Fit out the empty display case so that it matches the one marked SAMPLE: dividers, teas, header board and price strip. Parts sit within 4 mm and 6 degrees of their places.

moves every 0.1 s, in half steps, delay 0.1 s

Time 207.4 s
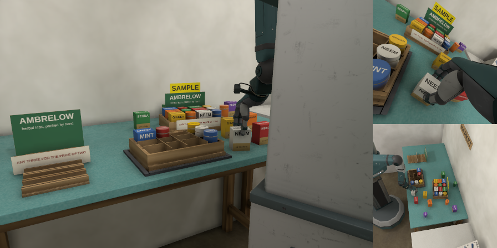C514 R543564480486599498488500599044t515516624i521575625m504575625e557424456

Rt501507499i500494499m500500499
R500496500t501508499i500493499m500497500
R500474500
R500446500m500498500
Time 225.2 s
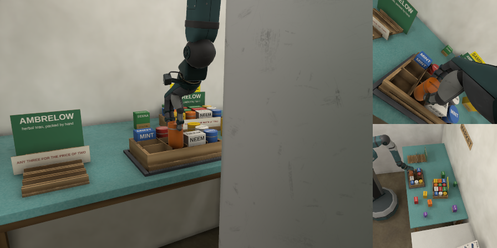C514 R489553450499600501453499588041t515517624i522572626m504573625e516414408

R501546497t501507500i499495499m501497499
R502534499t501506500i499496499
R500516500
R500504500
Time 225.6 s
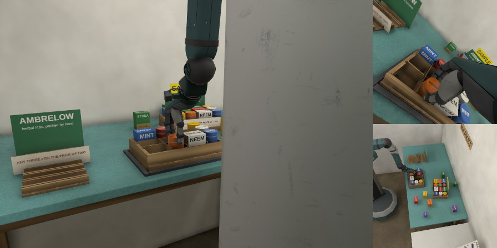C514 R489562450499600501453498588041t515517625i521572626m505573625e516423409

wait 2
Rt500503500i500498500m500499500
R502502499t501500500i500500501m500500501
Rt500498500i500502500m500502500
Rt500496500i500504500m500504500
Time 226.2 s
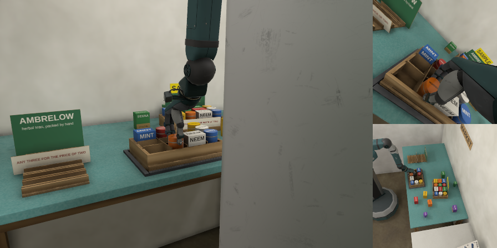C514 R489562450498600501453498588042t515516625i521573626m505573626e516424409

R500500500t500495500i500507499m500506499
Rt500498500
hold
Rt500501500i500501500
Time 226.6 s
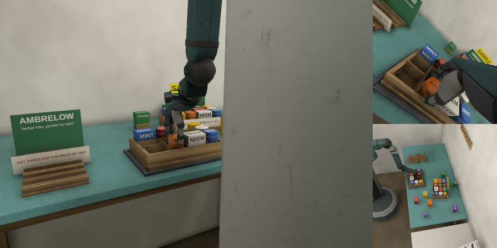C514 R489562450498600501453498588052t515512625i521579625m504579625e516424409

R500486500
R500462500
R514454518500502500500t500501500
R535466551501508497500
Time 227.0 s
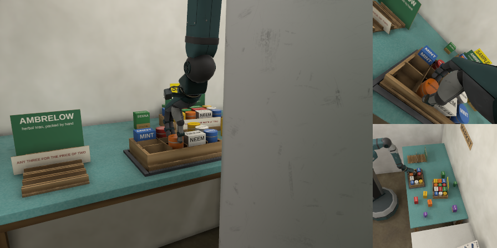C514 R489559450498600501453498588052t515513625i521580625m504580625e516421409

R554482577500510496500
R566492592502510493500
R572498596502512493500
R575500597502512495500
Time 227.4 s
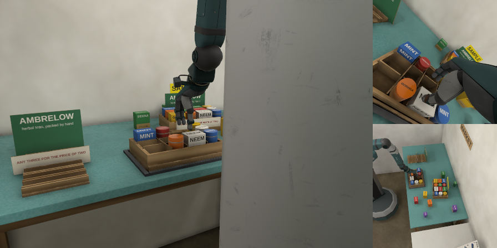C514 R498554464502600502459499591051t515514625i521580625m504580625e524418412

R579500596502510495500
R581498595502510493500
R582498592502510495500
R583498590502510495500
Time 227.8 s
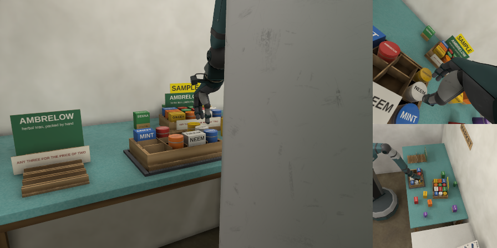C514 R514554484506600502466500594051t515514625i521580625m504580625e535424417

R578500583502508495500
R569500572502506495500
R554500556503504497500
R540498542501504497500
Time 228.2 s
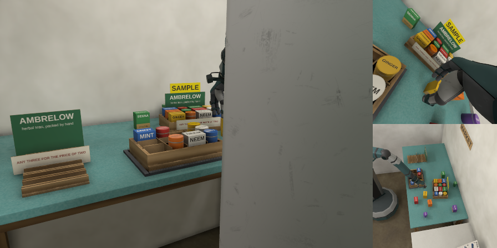C514 R529554502510599503472500596051t515514625i521580625m504580625e544433419

R525498525
hold
R503500501
R500500500
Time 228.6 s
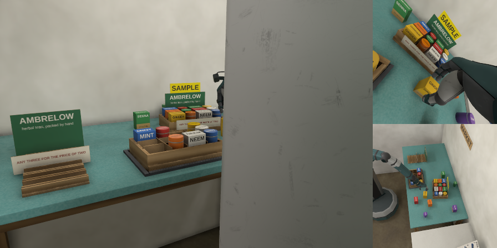C514 R535554508512599502474501596051t515514625i521580625m504580625e547437419

hold
B504500500
B515500500
B526500500
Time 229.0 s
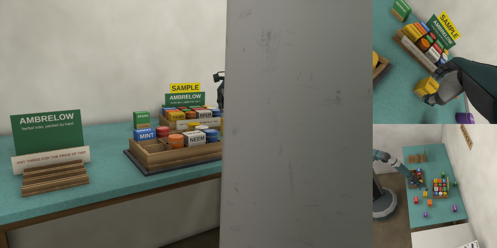C514 R536553509512599503474500596051t515514625i521580625m504580625e547437419

B528500500
B518500500
hold
hold
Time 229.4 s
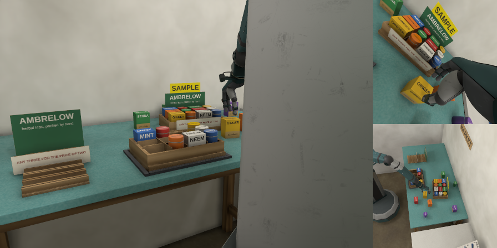C514 R541555518511599502474501597051t515514625i521580625m504580625e552437428

hold
hold
hold
hold
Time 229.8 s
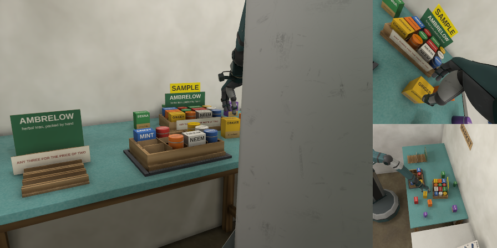C514 R541554517511599503474500596051t515514625i521580625m504580625e552437428

hold
hold
hold
R501522497500498500500t500497500i500503500m500503501
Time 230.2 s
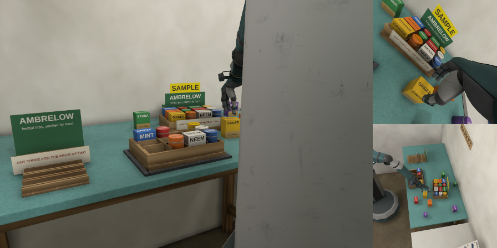C514 R540554516512599503474500596051t515514625i521580625m504580625e552437428

R500544496501496497500
R500550496i500502500m500502500
R500540500
R500522500
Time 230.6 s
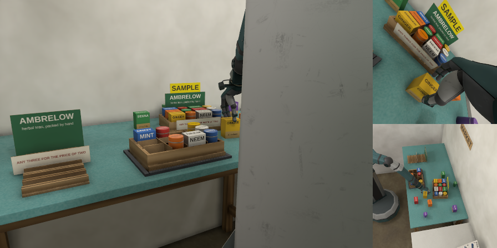C514 R541562516513599503472501596056t515511625i521583625m504582625e552444427

hold
hold
hold
Rt500510500i500490500m500495500
hold
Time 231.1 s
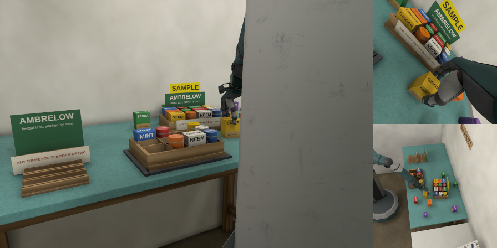C514 R541564516513599503472500596056t515511625i521582625m504582625e552448426

Rt500505500i500495500m500495500
Rt500499500m500495500
Rm500495500
Rt501503499i500497500m499500500
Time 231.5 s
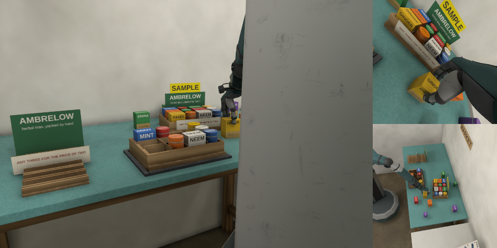C514 R541564516513599503472500596045t515516625i521576626m505576625e552448426

Rt501509498i500495499
Rt501510498i500495499m500501499
R500486500i500494499m500498499
R500462500t500507499m500497499
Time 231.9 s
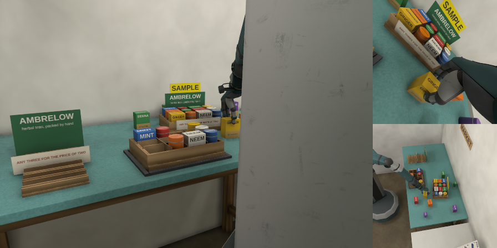C514 R541564516513599503472500596042t515519624i521576625m504577625e552448426

R500428500i500493499m500497500
R504402499
R528402500500506500500
R571430500498512501500
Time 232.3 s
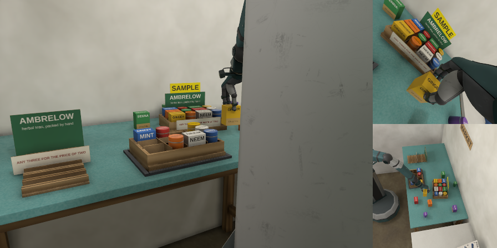C514 R541548516513599504472500596042t515519624i522575625m504576625e552433428

R605462499498518501500
R622484499500520500500
R618494499500518500500
R604496497499516498500
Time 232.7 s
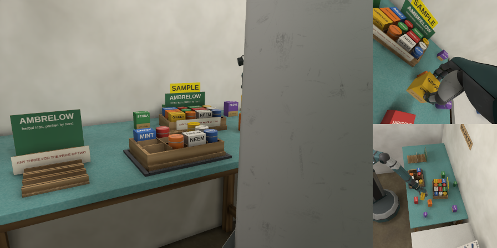C514 R563540516513599502485500599042t515519624i522575625m504576625e561422428

R585496498499512498500
R562496499500510500500
R539498500500506500500
hold
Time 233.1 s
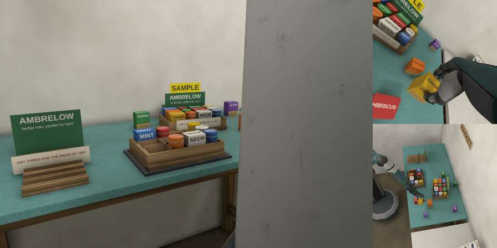C514 R578540516513599501494500600042t515519624i522575625m504576625e570422427

hold
hold
B497500502
B489500510
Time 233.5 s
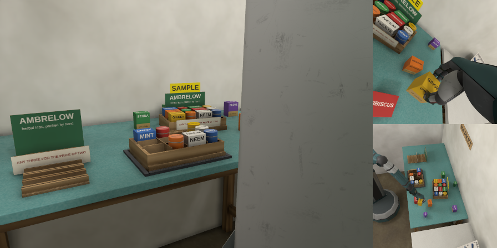C514 R579540516513599501494500600042t515519624i522575625m504576625e571422427

B477500521
B464499533
B453498543
R497496497 B444497550
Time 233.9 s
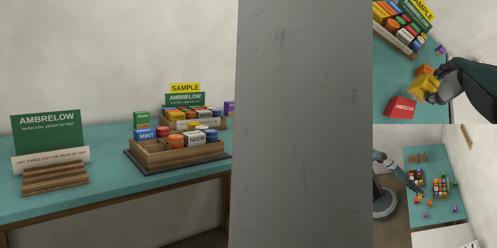C514 R561540508513599501487500599042t515519624i522575625m504576625e562422421

B439497553
R500498498 B435497556
B434497558
B434496558
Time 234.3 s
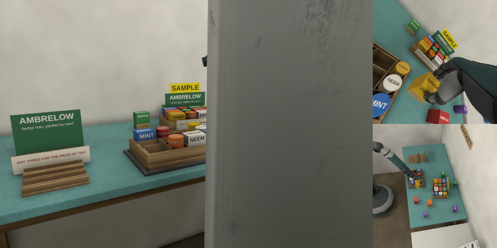C514 R520540483513599504471500596042t515519624i522575625m504576625e536422398

B439497555
B445497548
B454498540
B464499531
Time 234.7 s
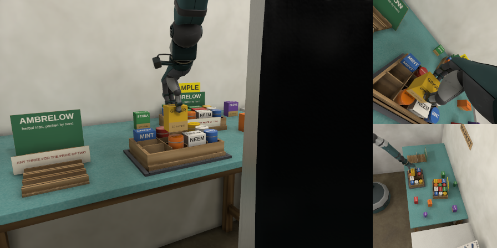C514 R485539453512599506456500590042t515519624i522575625m504576625e513422371

R502502502 B476499520
B489499510
R504502504
hold
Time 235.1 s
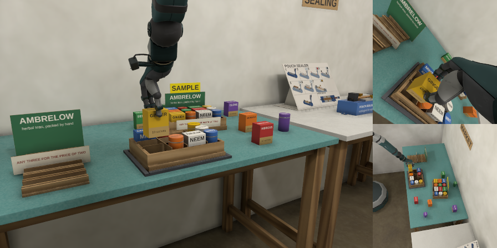C514 R475539442512599507452500588042t515519624i522575625m504576625e505422359

hold
hold
hold
hold
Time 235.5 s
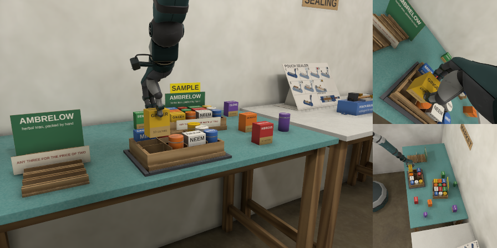C514 R476540443512599506452500588042t515519624i522575625m504576625e506422359

hold
R500500500
hold
hold
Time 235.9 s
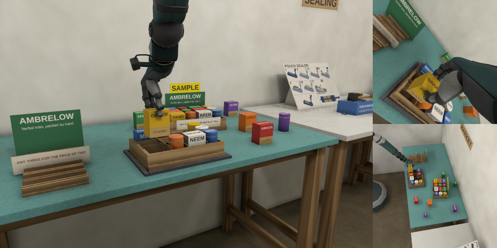C514 R476540443512599506452500588042t515519624i522575625m504576625e506422359

R502506502504500502500 B500500500
R502514502506502502500
R502534500504502502500
R500548500
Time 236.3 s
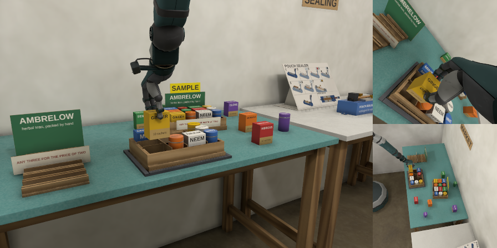C514 R476542443511599509453497588042t515519624i522575625m504576625e506423359

R500550498
R500542500
R500548500
R500556498
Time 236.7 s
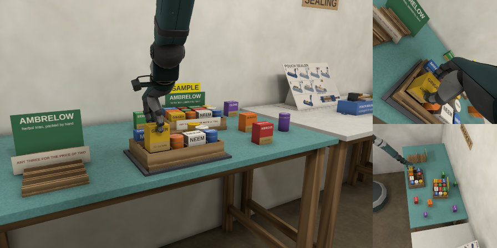C514 R476552443510599509453497588042t515519624i522575625m504576625e506432360

R500552498
R500538500
R500520498
hold
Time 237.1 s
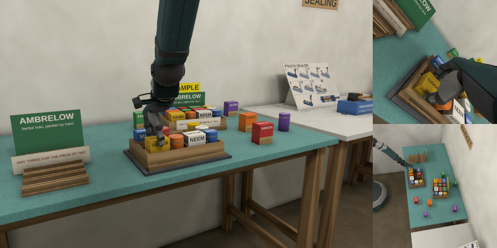C514 R476562443510599509453497588042t515519624i522575625m504576625e506443359

hold
R500502500t500503500i499497500m500499500
Rt501500500i500499500m500499500
Rt500498500i500502500m500502500
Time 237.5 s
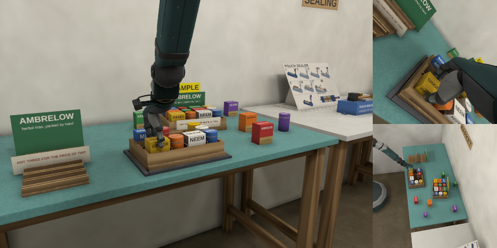C514 R476562443510599509453497588043t515518624i521575625m504576625e506444359

Rt500496500i500504500m500504500
Rt500497500i500503500
Rt500498500
Ri500501500
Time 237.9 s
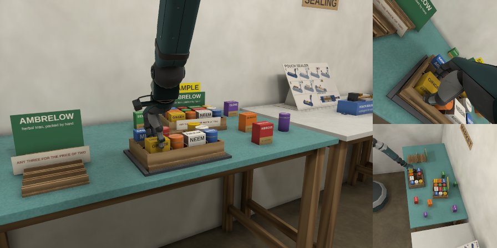C514 R476562443510599509453497588050t515515624i521579626m504580625e506444359

Ri500501500
R500484500
R500456500
R526442498500508502500
R573450490496522508500
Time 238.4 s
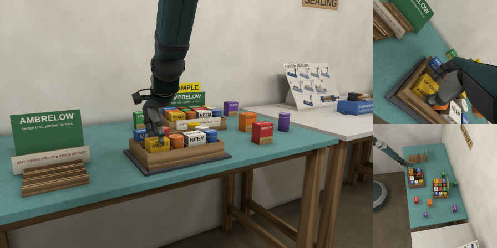C514 R476556443510599509453497588050t515514624i521579625m504580625e506440359

R613462485493532512500
R627466482493538512500
R631468480493538512500
R631470480493540512500
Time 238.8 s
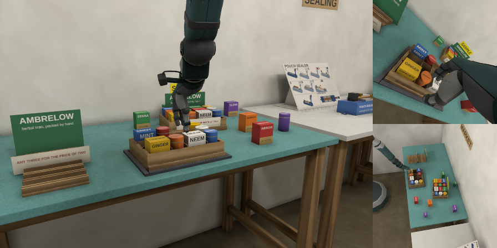C514 R498548439504600504475497597050t515514624i521579625m504580625e515425362

R633470480495542512500
R635470482495542514500
R635470480495542512500
R635470480495542512500
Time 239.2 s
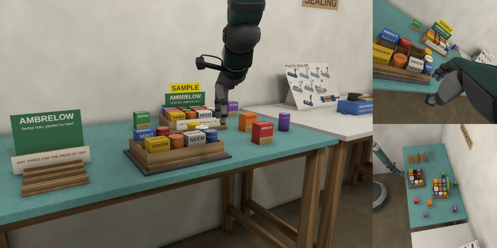C514 R525542435494600500505500600050t515514624i521579625m504580625e529414362

R633470480497542512500
R636470478497542512500
R636470478499542512500
R636470478499544512500
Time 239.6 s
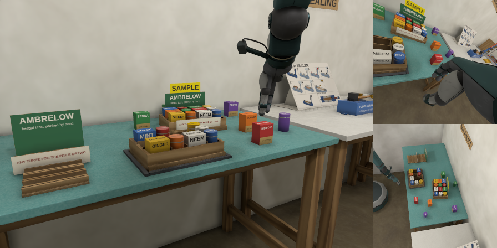C514 R552535431485599502535504594050t515514624i521579625m504580625e544407360

R634470478499544512500
R634470478499542512500
R626472478501540512500
R615474479501536510500
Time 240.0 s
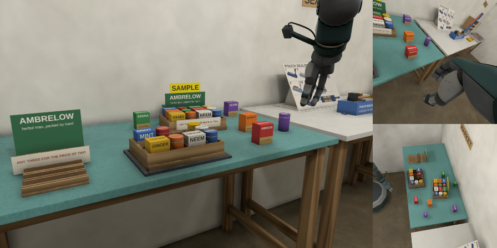C514 R578529427477597507562508578050t515514624i521579625m504580625e558402355

R593478482502528508500
R567486486500520506500
R541492492500512502500
R518496497
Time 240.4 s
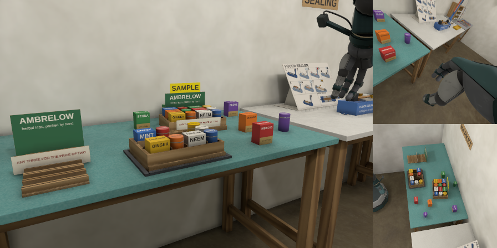C514 R595525424474596513575512565050t515514624i521579625m504580625e567400350

hold
R500500498500500500500
hold
B502500503
B507500511
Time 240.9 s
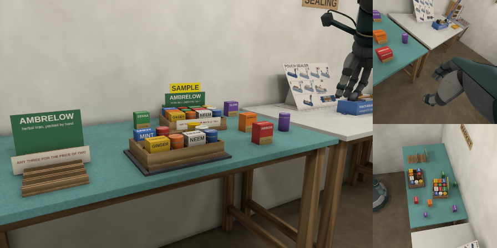C514 R596525424474596513576512564050t515514624i521579625m504580625e568400350

B515500524
R498502504 B524501538
B532502551
R498502504 B538502560
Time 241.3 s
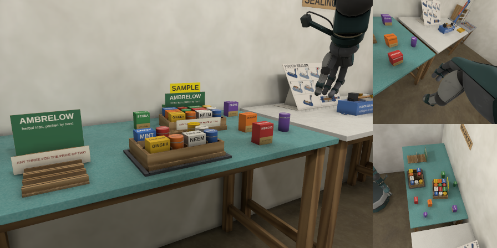C514 R584525435473596512570512570050t515514624i521579625m504580625e563400357

B543503567
B547503574
R498500501 B550504578
B552504579
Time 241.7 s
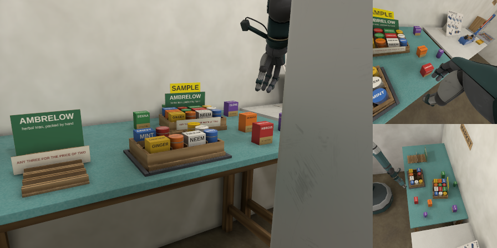C514 R549525461471596506555512583050t515514624i521579625m504580625e545400379

B552504579
B550504576
B547504572
B542503564
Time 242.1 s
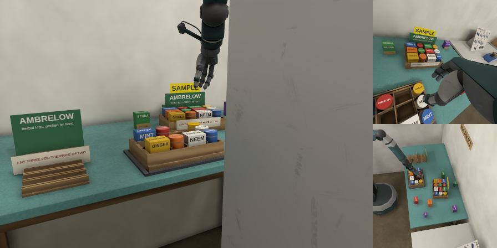C514 R503525482470596499534512593050t515514624i521579625m504580625e518400401

B537502555
B530502545
R503498500 B523501535
B515501522
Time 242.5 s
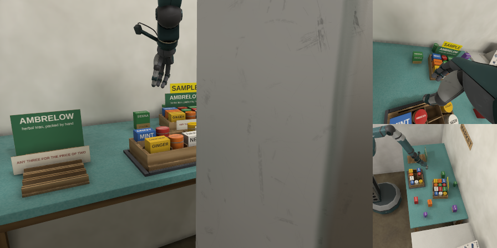C514 R469525489471596494519512597050t515514624i521579625m504580625e495400413

R504498498t500499500 B507501510
B506501501
B512501495
B524501489
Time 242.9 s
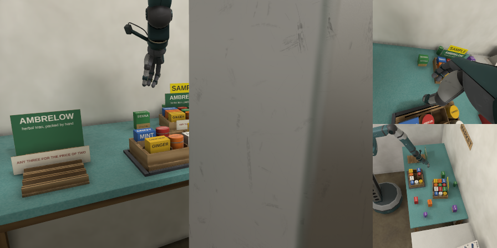C514 R464524491471596494517512598051t515514624i521579625m504580625e489400416

B534500483
B544500477
R503502503 B552499474
B559499471
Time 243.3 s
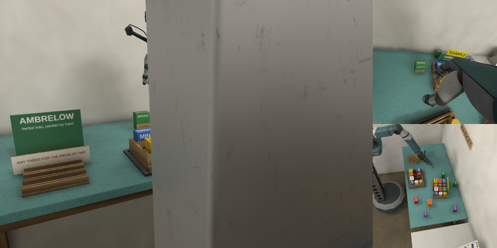C514 R462525506471596495521512597051t515514624i521579625m504580625e485400428

B564498469
B567498468
B570498467
B570498468
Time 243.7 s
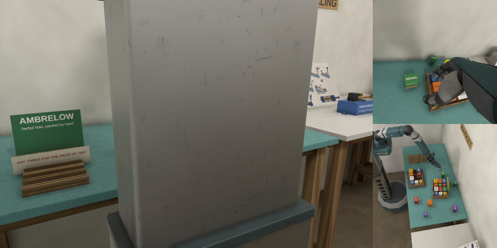C514 R464525533471596497529512595051t515514624i521579625m504580625e480400452

B569498468
B566498469
B562498472
B555498475
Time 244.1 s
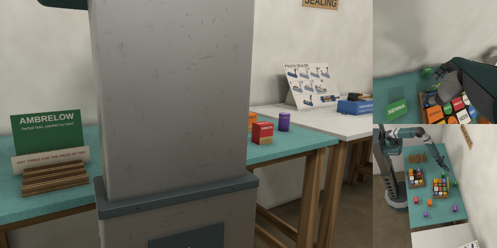C514 R467525562471596500538512592051t515514624i521579625m504580625e476400480

B547498479
B539499483
R499498497 B530499489
B519499493
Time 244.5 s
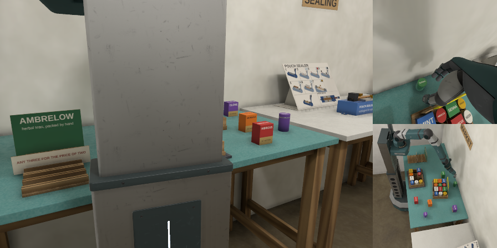C514 R471525580471596501543512590051t515514624i521579625m504580625e476400499

B509499497
hold
hold
hold
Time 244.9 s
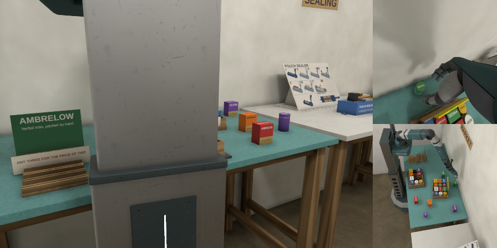C514 R472525583471596502544512589051t515514624i521579625m504580625e475400504

hold
hold
hold
R499518506t500497500i500503500m500503500 B500500500
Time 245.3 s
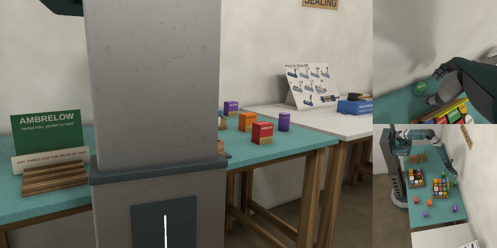C514 R472525583471596502544512589051t515514624i521579625m504580625e475400504

R499538515
R499562524
R499576529
R498586530500498500500
